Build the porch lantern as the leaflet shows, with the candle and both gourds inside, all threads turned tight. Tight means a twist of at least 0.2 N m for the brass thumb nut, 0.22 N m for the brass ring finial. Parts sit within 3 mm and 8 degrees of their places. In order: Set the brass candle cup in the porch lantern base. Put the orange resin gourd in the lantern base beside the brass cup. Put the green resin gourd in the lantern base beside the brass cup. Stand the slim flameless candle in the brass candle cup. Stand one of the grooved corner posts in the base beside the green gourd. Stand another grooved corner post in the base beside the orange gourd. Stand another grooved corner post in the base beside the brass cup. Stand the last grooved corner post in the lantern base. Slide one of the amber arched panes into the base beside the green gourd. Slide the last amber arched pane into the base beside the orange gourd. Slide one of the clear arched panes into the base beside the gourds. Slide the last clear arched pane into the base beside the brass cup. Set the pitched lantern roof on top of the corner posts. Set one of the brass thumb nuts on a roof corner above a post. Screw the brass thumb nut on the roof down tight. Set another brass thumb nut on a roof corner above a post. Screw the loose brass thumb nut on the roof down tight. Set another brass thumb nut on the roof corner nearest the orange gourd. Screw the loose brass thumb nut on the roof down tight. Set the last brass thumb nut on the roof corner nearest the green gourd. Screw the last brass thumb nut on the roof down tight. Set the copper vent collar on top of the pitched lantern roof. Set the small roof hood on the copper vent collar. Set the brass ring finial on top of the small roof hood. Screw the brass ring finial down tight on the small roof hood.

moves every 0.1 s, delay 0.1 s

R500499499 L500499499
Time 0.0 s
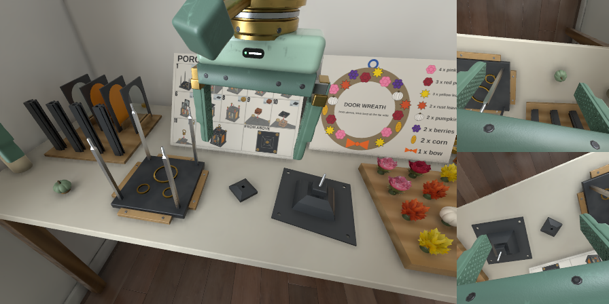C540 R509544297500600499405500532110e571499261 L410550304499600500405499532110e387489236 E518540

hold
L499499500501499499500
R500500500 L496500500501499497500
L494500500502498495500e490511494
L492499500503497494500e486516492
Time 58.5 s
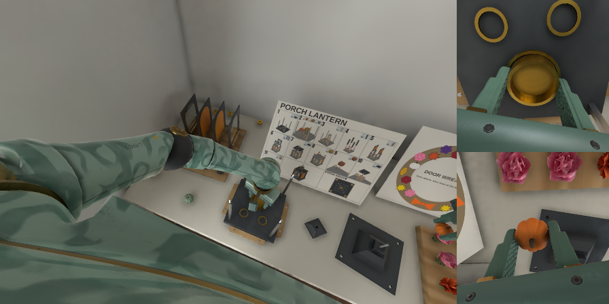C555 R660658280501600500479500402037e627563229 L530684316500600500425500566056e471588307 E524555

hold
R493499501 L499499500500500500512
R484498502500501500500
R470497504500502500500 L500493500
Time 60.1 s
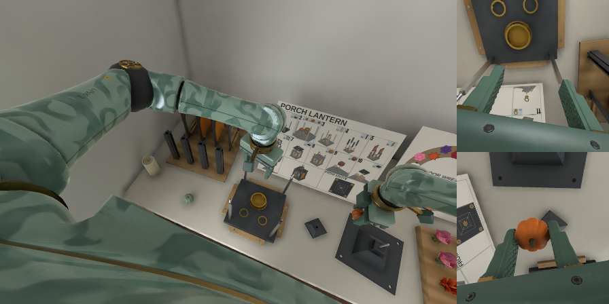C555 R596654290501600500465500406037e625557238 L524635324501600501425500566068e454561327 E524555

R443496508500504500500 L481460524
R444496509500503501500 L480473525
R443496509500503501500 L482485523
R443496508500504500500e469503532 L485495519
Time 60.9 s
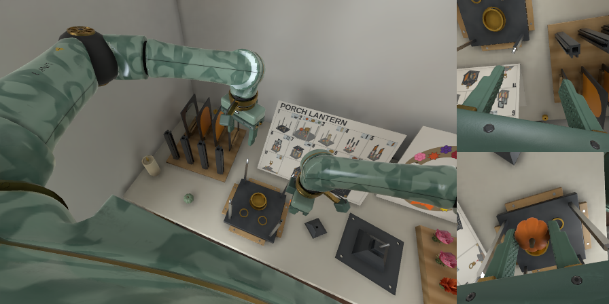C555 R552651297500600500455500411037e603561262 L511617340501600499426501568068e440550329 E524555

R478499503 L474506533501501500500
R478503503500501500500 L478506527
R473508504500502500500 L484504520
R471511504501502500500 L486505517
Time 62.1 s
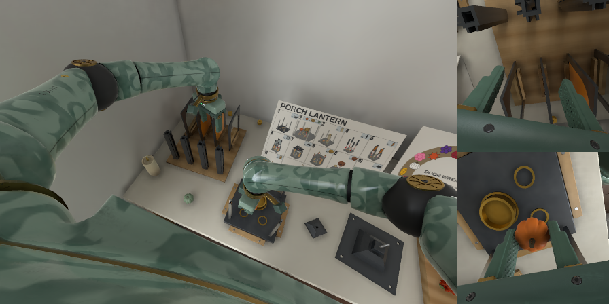C555 R520668302500600499449499414037e573576269 L486642373501600498428502569068e437564325 E524555

R494521501 L497543504
R498511500 L500533501
L501521500
L501510500
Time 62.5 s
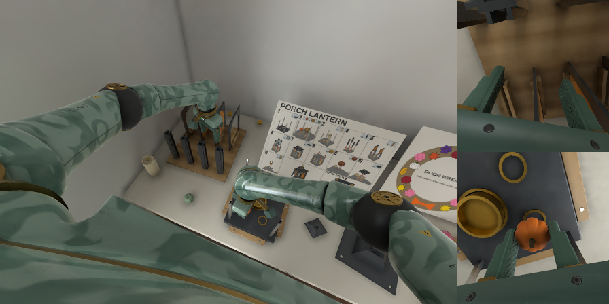C555 R516678303500600500448500414037e565583266 L483660375500600499428500570068e447573322 E524555

hold
hold
L500499500
hold
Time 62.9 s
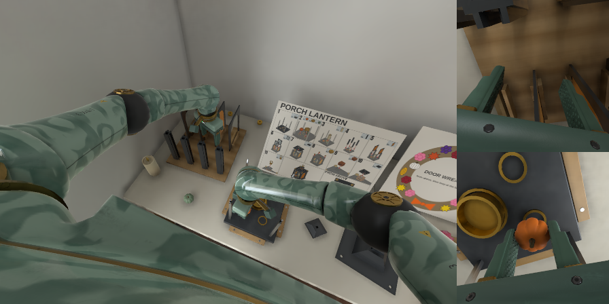C555 R516678303500600500448500414037e565583266 L483663375500600500428500570068e449575321 E524555

R499502500
R499504499501500499500
R499505499
R499505500
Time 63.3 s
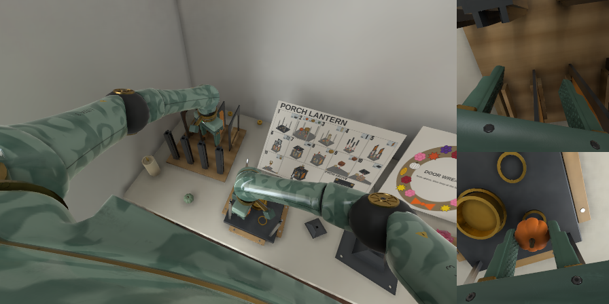C555 R516679303500600500448500414037e564584266 L483663375500600500428500570068e449575321 E524555

R499506500500500499500
R499506499
R499505499501500499500
R499505500
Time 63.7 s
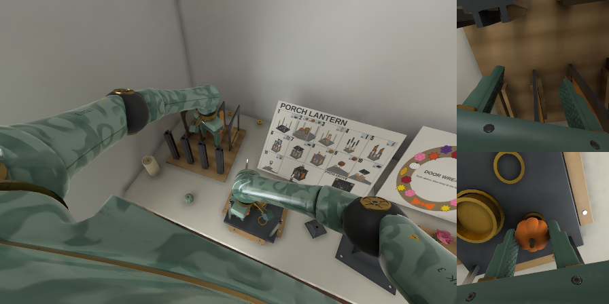C555 R516682302502600500448501414037e562585265 L483663375500600500428500570068e449575321 E524555

R500505499501500499500
R500506499
R500506499
R500504500
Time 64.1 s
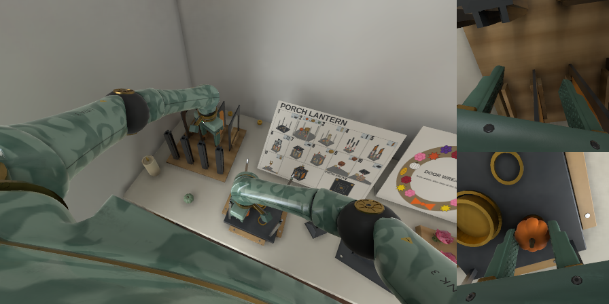C555 R515684302503600502448503414037e560586264 L483663375500600500428500570068e449575321 E524555

R500500500
hold
hold
hold
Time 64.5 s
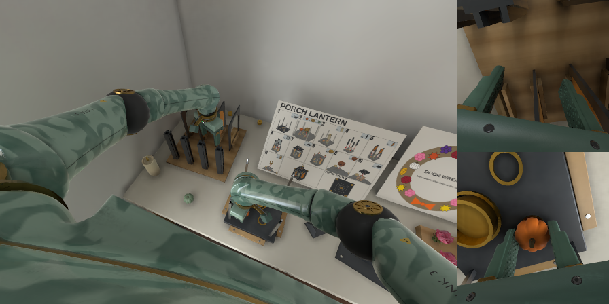C555 R515684302503600502448503414037e559587264 L483663375500600500428500570068e449575321 E524555

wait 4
Le499508496
Le500512493
Le501513492
Le501511493
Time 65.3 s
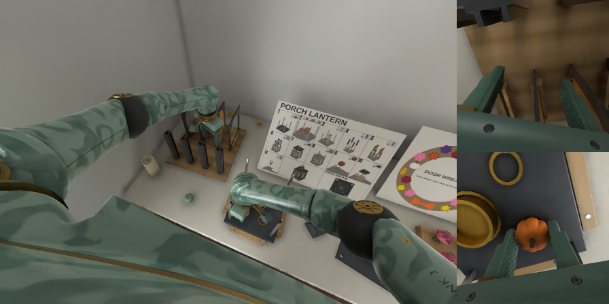C555 R515684302503600502448503414037e559587264 L484663375500600500428500570068e448577320 E524555

Le502511493
Le503511493
Le504511492
Le505510493
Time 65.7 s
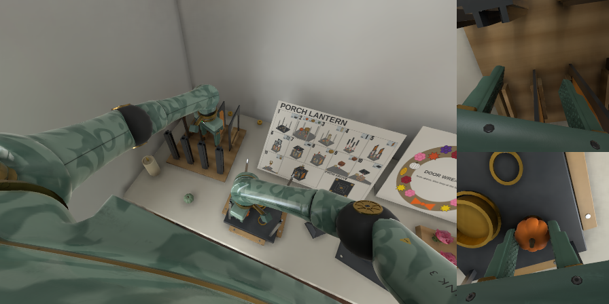C555 R515684302503600502448503414037e559587264 L484663375500600500428500570068e449582317 E524555

hold
hold
hold
R500500500500500500511 L500493500
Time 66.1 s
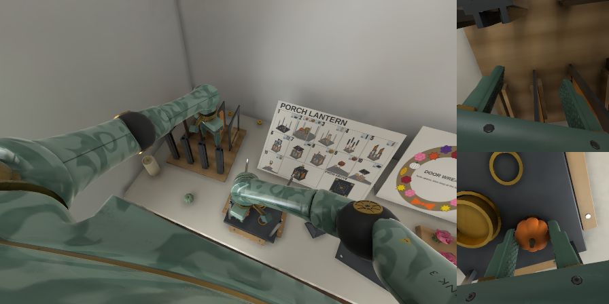C555 R515684302502600502448503414037e559587264 L483663375500600500428500570068e451584315 E524555

R500498500 L500484499
R500492500 L499471496
R500483500 L498461492500501500500
R500469500 L494454485500502500500
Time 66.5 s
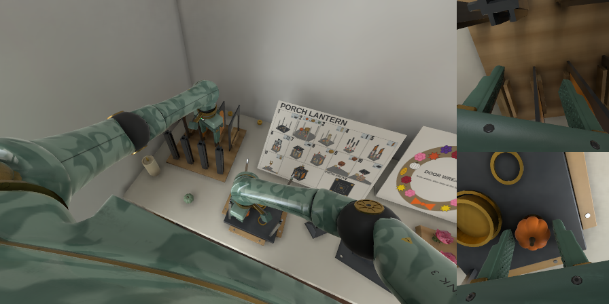C555 R515683302502600502448503414048e560586264 L483657375500600500428500570068e446585315 E524555

R499457499 L492453477499503500494
R500448499 L489453470499504500500
R502444498e523465516 L488455467498505500500
R509444493 L488460465498506500500
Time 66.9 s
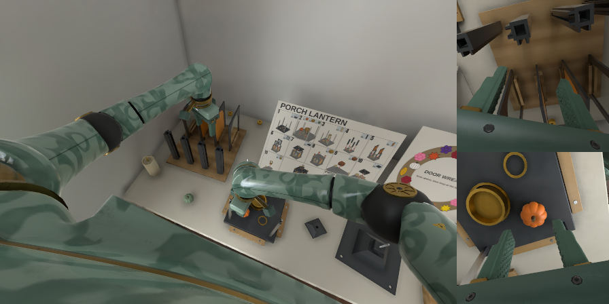C555 R515667302502600502448503414048e570578269 L480638366500600502431499572062e430583313 E524555

R517447488 L488467466498506500500
R527454481 L490479470498504500500
R534460476498500500500 L492489476498503500500
R539464473 L494498479499503500497
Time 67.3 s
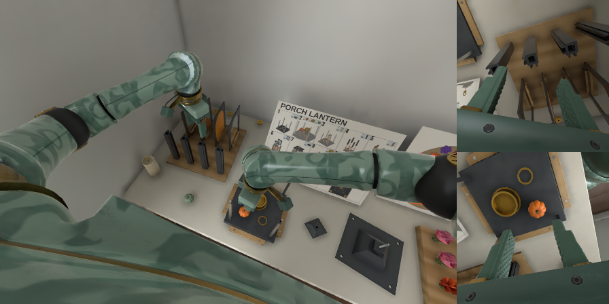C555 R522645298502600503448503414048e584563273 L475624353500600501437499577062e416578312 E524555

R540466473 L494506480499503500500
R541469472 L491518475499504500500
R542475471 L489529470499505500500
R539485473499500500500 L489537468500505500500
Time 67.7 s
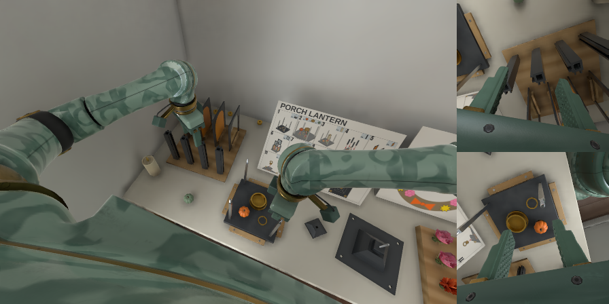C555 R538631287502600502448503414048e602551266 L472627344500600500440500580059e410578308 E524555

R534494476 L490543469500504500500
R526501482 L490546471500504500500e490518474
R519505487 L490547472500504500500
R518509483 L490548474500504500500
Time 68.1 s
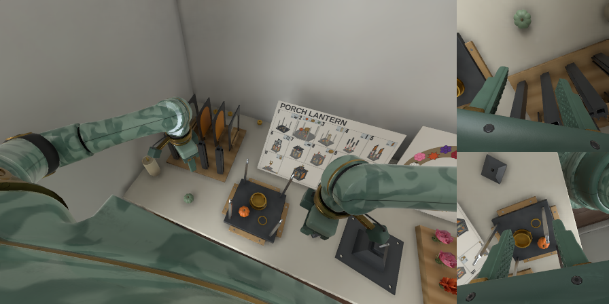C555 R552627278501600502448502414048e616547255 L468644332500600500446500584059e404585298 E524555

R522513475499500500500 L491549476500504500500
R526517465 L493547479
R527520457 L495542483501502500500
R524520451 L497531489
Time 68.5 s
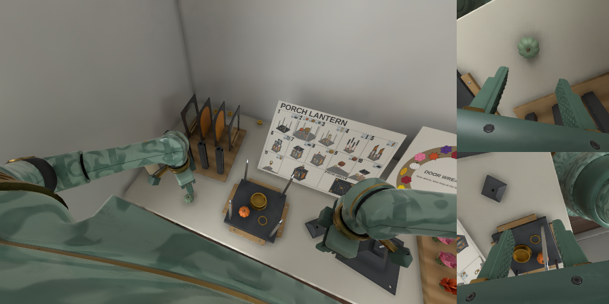C555 R561632268501600501448501414048e624550244 L464665322500600500450500587059e403591289 E524555

R522520449 L498520494
R520520449499500500500 L499509498500501499500
R520521449e513513438
R520521448e509510434
